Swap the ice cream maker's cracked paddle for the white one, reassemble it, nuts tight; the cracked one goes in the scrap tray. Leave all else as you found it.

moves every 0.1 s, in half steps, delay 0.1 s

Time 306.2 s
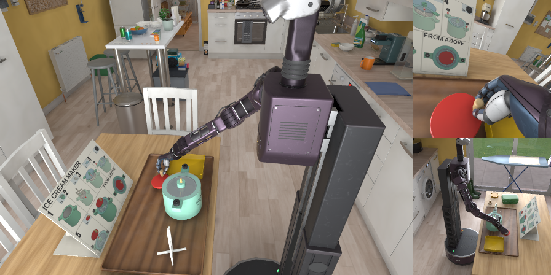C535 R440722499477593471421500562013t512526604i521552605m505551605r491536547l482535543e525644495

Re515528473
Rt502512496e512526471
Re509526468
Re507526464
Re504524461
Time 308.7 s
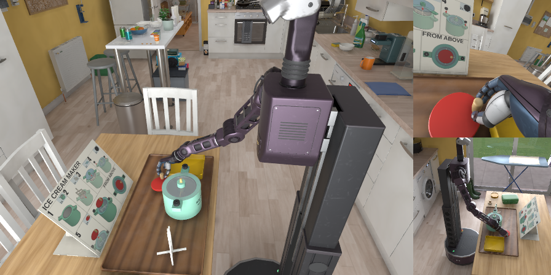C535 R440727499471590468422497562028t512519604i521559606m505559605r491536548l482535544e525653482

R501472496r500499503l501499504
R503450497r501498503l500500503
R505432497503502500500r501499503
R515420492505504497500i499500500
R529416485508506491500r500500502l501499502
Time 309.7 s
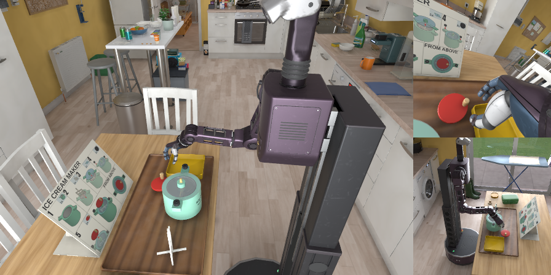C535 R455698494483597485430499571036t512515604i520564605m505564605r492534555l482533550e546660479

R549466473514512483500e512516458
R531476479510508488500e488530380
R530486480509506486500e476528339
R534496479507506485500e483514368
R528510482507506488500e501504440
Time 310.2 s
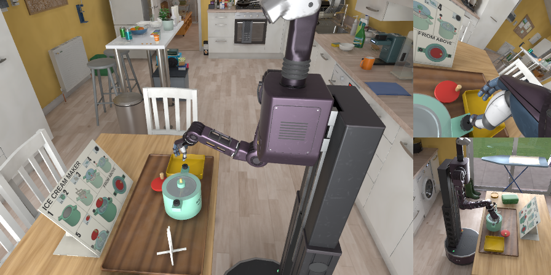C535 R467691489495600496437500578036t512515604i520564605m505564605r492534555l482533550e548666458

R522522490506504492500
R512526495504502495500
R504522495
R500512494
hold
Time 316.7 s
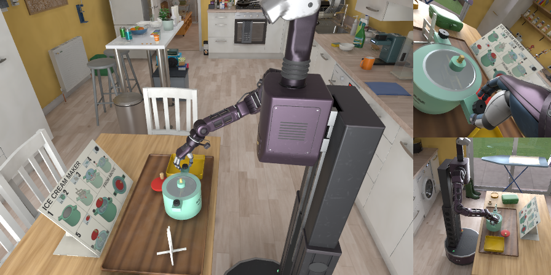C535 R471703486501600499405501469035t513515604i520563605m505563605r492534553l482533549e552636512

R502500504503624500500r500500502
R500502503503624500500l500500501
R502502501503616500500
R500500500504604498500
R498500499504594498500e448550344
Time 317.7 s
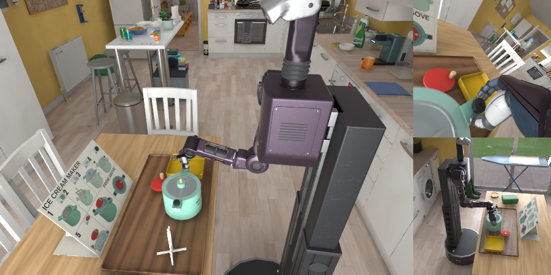C535 R471703487499600500465500594035t513515604i520563605m505563605r492534555l482533550e546666450

hold
hold
hold
R498500496
R498500496
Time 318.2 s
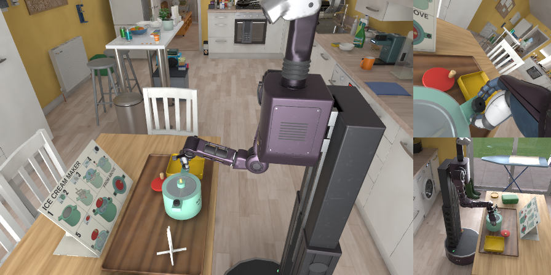C535 R471703487500600500465500594035t513515604i520563605m505563605r492534555l482533550e546666450

hold
hold
R500500497
hold
Rt500503500i500497500m500496500
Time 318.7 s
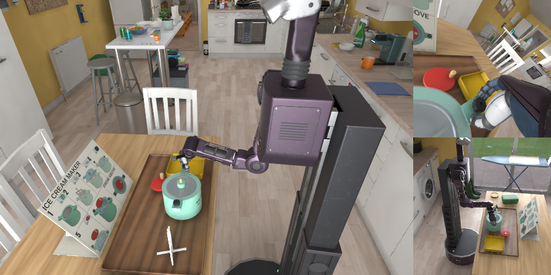C535 R471703487500600500465500594035t513515604i520563605m505563605r492534555l482533550e546666449

R501500498t500505500i500496500m500495500
Ri500496500m500495500
R500500500500498500500t500504500i500496500m500495500
R500500500t500503500i500496500m500495500
Rt500503500i500496500m500500499
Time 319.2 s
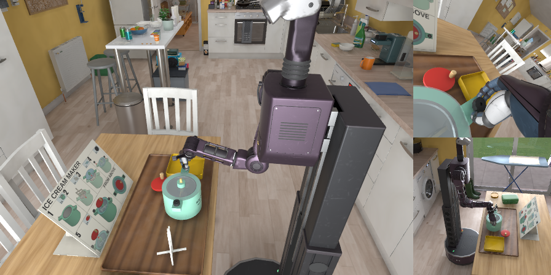C535 R471703487500600500464500593024t513520604i520558605m505557606r492534555l482533550e546666450

R501500498501498498500t500499500i500496500
Rt500503500i500499500m500496499
R501500498500496500500t500509498i499497499m500493499r500500498l501500498
R501500498500482500500t500507498i499498499m500495499
R501500498502460501500t500507498i499497499r500500497e535502548
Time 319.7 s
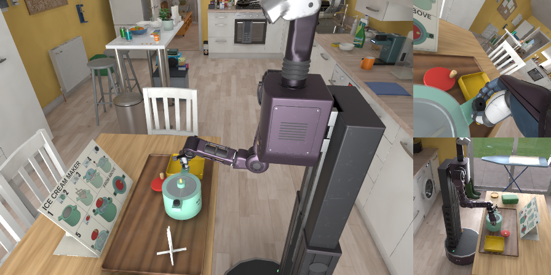C535 R471703487500600500461500592022t513522604i520556605m505556605r492534554l482533549e546666450

R501500498500428500500t500508498i499496499m500495498l500500498e556496589
R501500498500400500500t499510498i500495499r500500498
R501500498497382500500t499511497m500494498r500500498l500500498
R500500497497378500500t499512497i499494498m499493498r500500498l501500498
R500500497497376500500t499513497i499493498r500500498
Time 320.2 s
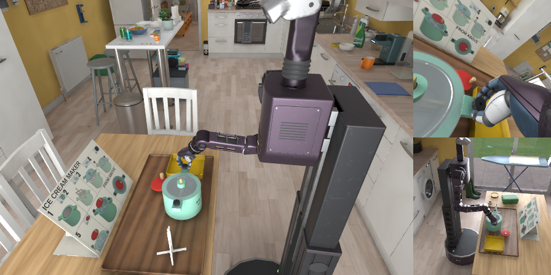C535 R471703487501600501409500541021t514522604i520556605m505555605r492534551l482533546e559663472

R500500497497376500500r500500498l500500498
R501500498497376500500r500500498
R501500498498378499500i499494499e439424588
R500500500498378499500
R500498500497378500500t501513496r499501499l500501499
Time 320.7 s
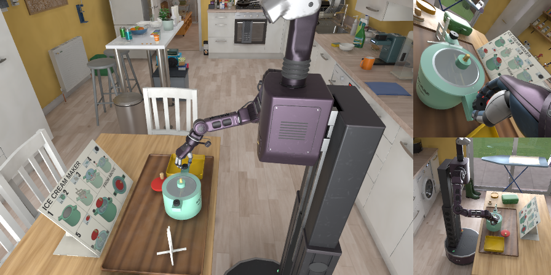C535 R471703487501600501419502441021t512522604i520556605m504555605r492534549l482533544e554644505

R500498497497378500500
R500500497497378500500e389468495
R500498497498394499500e393454499
R500498500500420500500i500496499m501494498r500501499l500501499e413458498
R501498498500454500500
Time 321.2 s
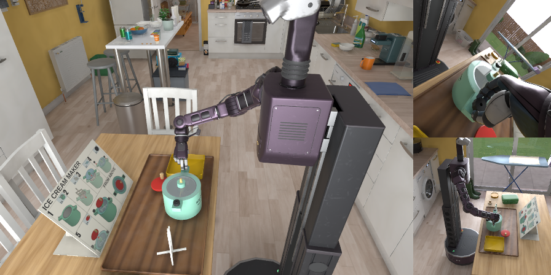C535 R471703487500600500504500400020t513522604i520555605m504554605r491534548l482534543e530636506

R501498498t500509498i500497499m501496499r500501499
Rr500501500
hold
Rm500495498
Rt500505499i499498499m500497499
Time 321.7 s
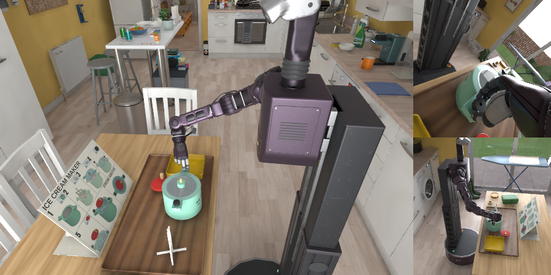C535 R471703487500600500518500402021t513522604i520556605m505555605r491536547l482535542e524634505

Rt500501500i500499500m500499500e496492505
R501498498500508500500t500498500i500502500m500502500
R501498498500530500500t500497500i500504500m500504500e520488520
R501500498502558501500t500494500i500507500m500508500r500499501l500499501
R501500498502590501500t500496500l501498502
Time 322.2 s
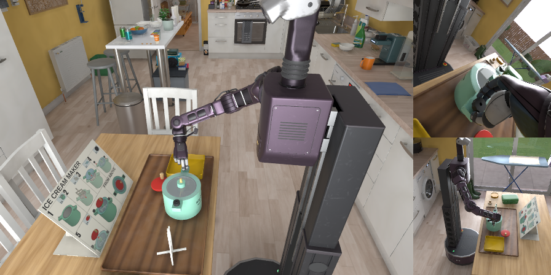C535 R471703487500600500505500400027t513519604i520559605m505558605r491536547l482535542e525632507

R504500498500608500500i500503500m500504500r500498505l500499503
R504498498500608500500r500499504l501498504
R501496498500598503500l500499505
R500498494500594503500r500500502e557498514
R499498492499590502500e560530491
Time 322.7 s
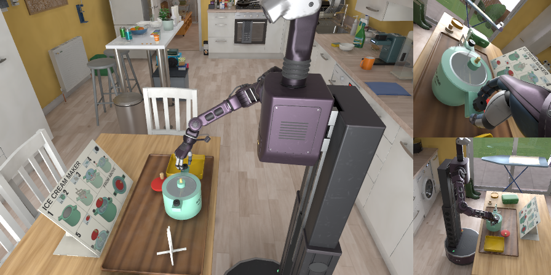C535 R471703488501600501428502431035t513515604i520563605m505563605r492534552l482532548e542629515

R499498492499588502500r500500502l501500501e569568461
R498498496500600503500e571592431
R500500500502614501500r500500502
R500500503502624501500
R500500503503624500500
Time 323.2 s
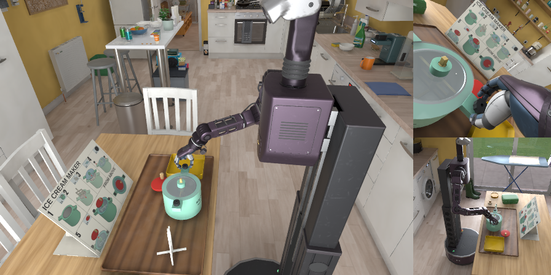C535 R471703486501600499400501509035t513515604i520563605m505563605r492534555l482532550e557645504

R502500501503608500500
R501500498503586500500
R498500499503572500500e468538408
R497498500503568500500e458542360
R498500499501566498500e448536326
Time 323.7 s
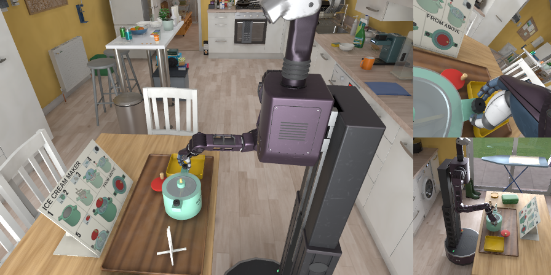C535 R471703487499600499438500579035t513515604i520563605m505563605r492534555l482533550e555662477

R504504493501554496500e447516346
R505504491501530496500e466502416
hold
R502502501501502498500
hold
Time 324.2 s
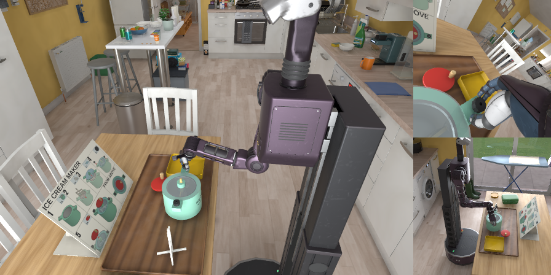C535 R471703487500600500465500594035t513515604i520563605m505563605r492534555l482533550e546666450

Rt500503500i500497500m500496500
Rt500505500i500496500m500495500
Ri500496500m500495500
R501500498500498500500t500504500i500496500m500495500
Rt500503500i500496500m500495500
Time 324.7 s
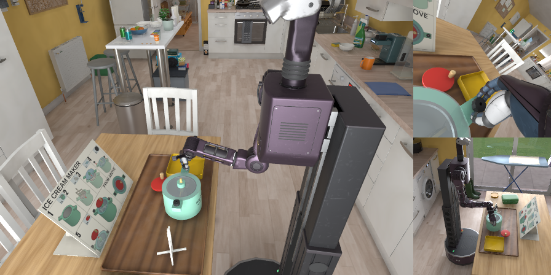C535 R471703487500600500465500594026t513520604i520559605m505558605r492534555l482533550e546666450

Rt499503500i500496500m500494500
R501500498501498498500t499504500i499500500m500497500
Rt500504499i499498499m500498498
R501500498500496500500t501510498i499495499m500495498r500500498l500501499
R501500498500482500500t501514496i499492498m499493497l500500498
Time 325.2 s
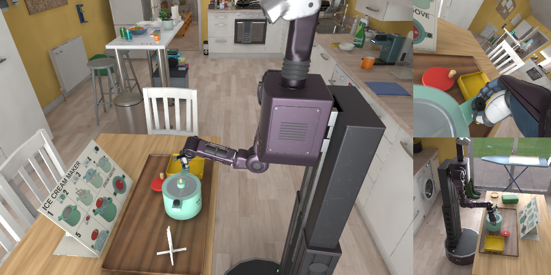C535 R471703487500600500463500593022t513522604i520557605m506555605r492534555l482533550e546666450

R500498500500460500500r500500497
R500498500500428500500t500514496i499492498m500492497l501500498
R500498500500400500500r500500498l501501498
R501498498499382502500r500500498
R500498497497378500500r500500498l500500498
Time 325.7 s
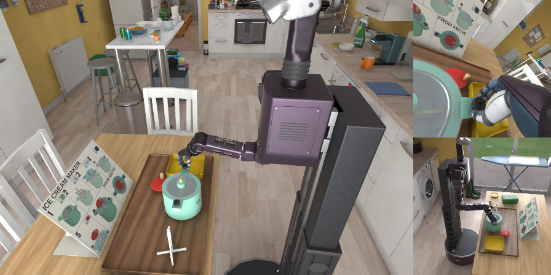C535 R471703487501600501420500560020t514523604i519556605m506554605r492534551l483533546e555666462

R501498496498376499500
R501498496498376499500r500500498l500500498
R503498497497378500500
R504498498496378499500e443424596
R503498500497378497500
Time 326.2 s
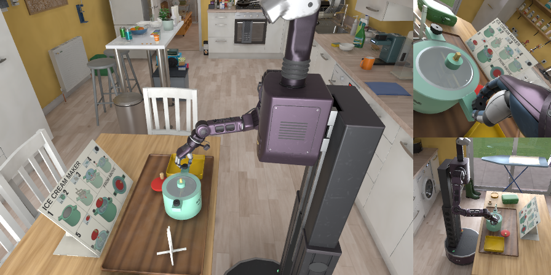C535 R471703487501600501409501460020t512523604i519556605m506555605r492534549l482533544e558649499

R504498498498378499500i500491498r500501499l500501499
R504498498497376500500
R504498498497378500500e388464500
R504498498498396499500e397452502
R504498501498420499500t504515496i499493498m499492497r499501499l500501500e416454500
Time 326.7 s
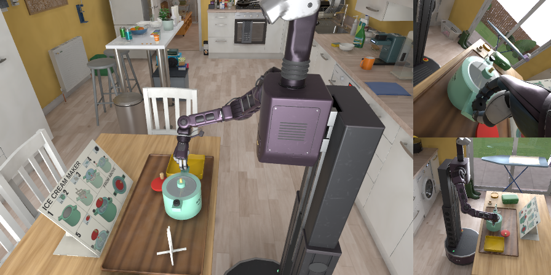C535 R471703487500600500489500401019t511523604i520555605m506554605r492535548l482534543e536640505

R504498501500454500500
R504498501501480498500
R504498501
hold
hold
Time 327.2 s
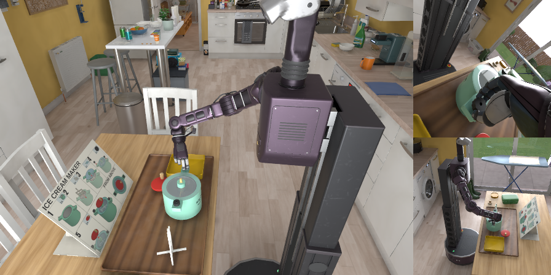C535 R471703487500600500518500402019t512523604i520556605m505554605r491535547l482535543e524634505

R504498501500502500500t502508498i499495499m500495498e500494506
R504498501500506500500t500501500i500499500m500499500e504492508
R504498501500526500500t500498500i500502500m500502500e521494515
R504498501503550500500t500496500i500504500m500503500
R503500500503582500500t501493500i500507500m500507500r500500501l500499501
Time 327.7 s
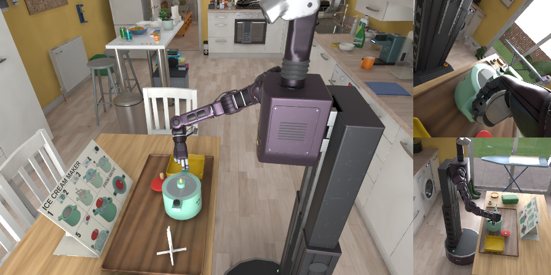C535 R471703487501600500507500400023t511522604i520558606m505557606r491535547l482535543e525633506

R501500498502606501500m500507499r500498503l500500502
R501498498500612500500i500503500r500499505l500499503
R501496496502606501500m500501499r500499503l501498503
R500498494500600503500r500500502l501498504
R499498492499596504500r500500502e562522495
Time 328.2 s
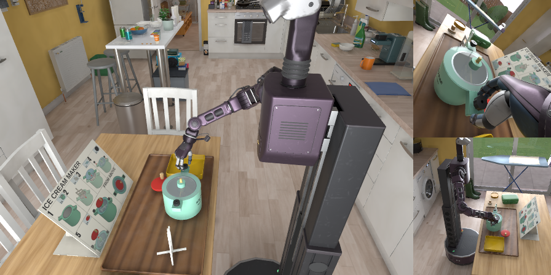C535 R472703488502600502430503429036t512515604i520564606m505564605r491534551l482533547e543631514

R498496490497596503500l500500503e572564461
R498496493500606503500r500500502e573598423
R498496499502618501500r500500502
R499498504503624503500
R499498504503626503500
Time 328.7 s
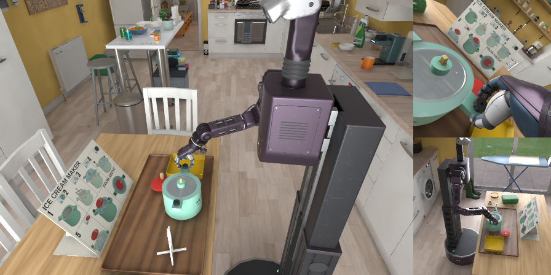C535 R472703487502600499401502510036t512515604i520564606m505563605r491534555l482533550e558646502

R499498502503614503500
R498498499503600500500
R498498499503588500500e454548359
R497498500503578500500e446538329
R503502497501566498500e442520333
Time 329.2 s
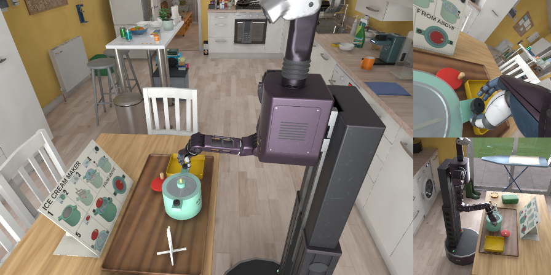C535 R471703488500600499445500583036t512515604i520564606m505563605r491534555l482533550e554664471

R502502494501540498500
hold
R502500501503504500500
R503500500
hold
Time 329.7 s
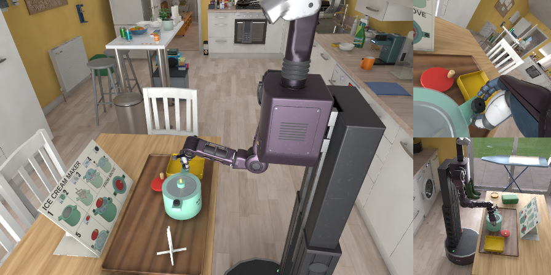C535 R471703487500600500466500594036t512515604i520564606m505563605r491534555l482533550e546666450

Rt500505500i500494499m501496500
hold
R500500500500498500500i500494500m500496501
Rt500504500i500496500m500496500
R501498498t500504500i500496500m500495500
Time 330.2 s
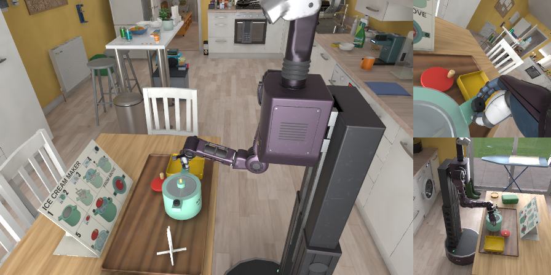C535 R471703487500600500465500594026t512520604i520557605m505559605r491534555l482533550e546666450

Rt500499500m500495500
R500498497500498500500i499500500m500495500
Rm500495500
R500500497500486500500t501504499i499497499m500499499
R500500497500468500500t501510498i499495499m500498498r500500499l501500498
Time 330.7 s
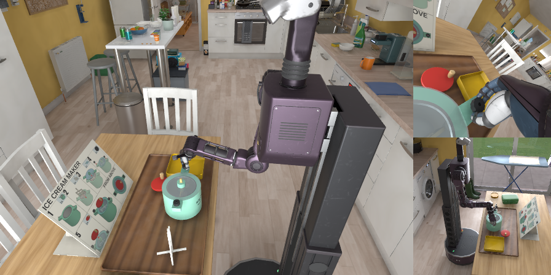C535 R471703488500600500464500593024t512519604i520557605m505554606r491534555l482533550e546666450

R500498497500438500500t501508499r500500497e550498571
R500498497500406500500t500508499i500495499m500497499
R501498498499384502500t501509498i500493498m500495498r500500498l500500498
R500498497499378502500t501510498r500500498
R501498496497376500500t501511497i499492498m500494498r500500498l501500498
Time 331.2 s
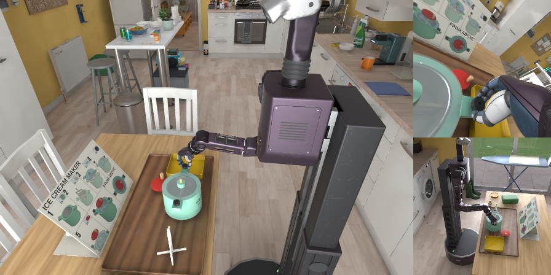C535 R471703488500600501412500548021t513522604i520557605m506554605r491534552l482533547e558664469

R501498496498378499500t501512497i498491498m499493498r500500498l501501498
R503498497498376499500t502513497i498490498r500500498
R504498498497378500500t503512497m500492497r500501498l500500498e448416605
R506500500497378500500r500501498l500500498
R504500498498378499500i499490497
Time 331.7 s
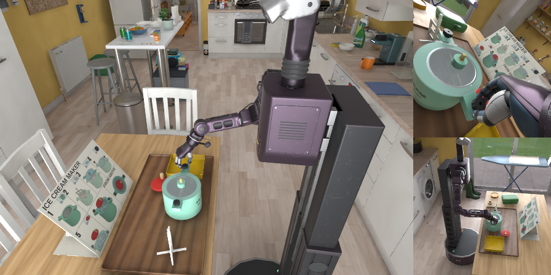C535 R471703487500600501415501447020t511523604i520557606m505555605r492534549l482534545e555645504

R504498498498378499500
R505498497498376499500e392472495
R504498498498388499500r500501499l500501499e393458499
R506498500498410499500e408456498
R506498502500442497500
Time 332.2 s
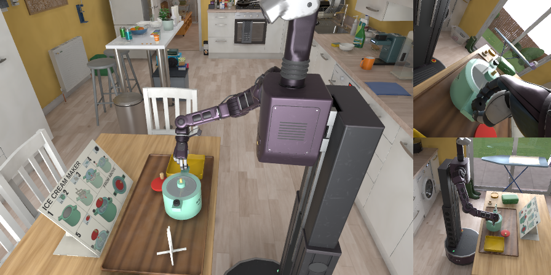C535 R471703487499600500499500400020t511523604i520556605m505554605r492535548l482534543e532637506

R506498502501472498500
hold
hold
Rt503510497i499493498m500495498e498490506
R506498502501504498500t501503499i500498499m500498499
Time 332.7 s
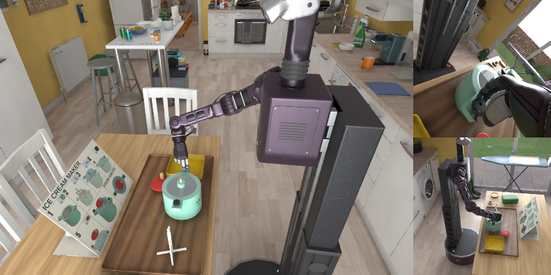C535 R471703487500600500517500401020t511523604i520556605m505554605r492536547l482535543e525634505

R506498502501524498500t500499500i500501500m500501500e516486519
R506498502501550498500t501497500i500503500m500503500
R504498501501582498500t501495500i500505500m500504500
R503500500502606501500t501494501i500506500m500507500r500500503l500500502
R501498498502610501500i500504500r500499503l500499502
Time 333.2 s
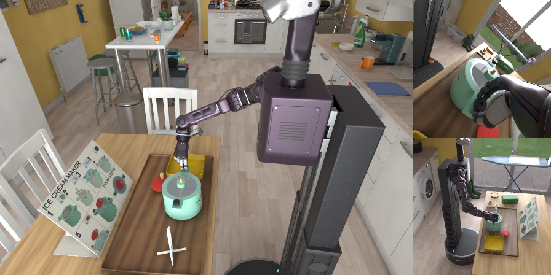C535 R472703488501600500477501403029t511519604i520561605m505560605r492536547l482535543e531632510

R501498498502602501500t501498500m500505499r500499506l500498505
R498498496499596502500m500501500l500499503e554492517
R498498493499592502500t501500500m500499500r500499504e558520496
R496496492497588503500r500500502l501500501e565556469
R498498493500596503500e567582442
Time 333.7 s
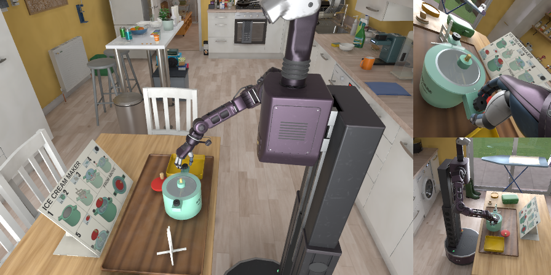C535 R472703487502600500412501453036t512516604i520563605m505564605r492534554l482533547e548631515

R498498499502610501500r500500501l500500501e562604408
R497498503504624501500l500500501
R499498504504628501500l500500502
R500500503504612501500
R500500500503588500500
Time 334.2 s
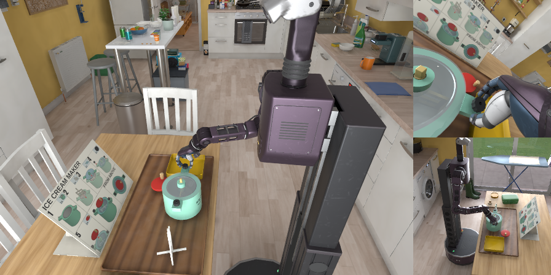C535 R471703487500600499411500545035t512516605i520564605m505564605r492534555l482533549e559654492

R500500500503568500500
R497498500502560501500e467532412
R496498499502560501500e458538360
R498500496501562498500e444528330
R504502493501552496500e447510358
